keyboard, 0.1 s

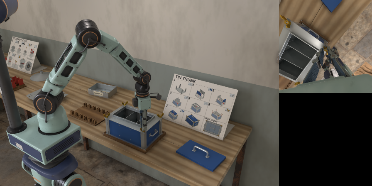R 1 810 1215, 1 100 0, 28 0 -96, 16. Base. Camera 972, -1 45 89, 100 3 0

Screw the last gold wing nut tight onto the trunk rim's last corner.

> x15
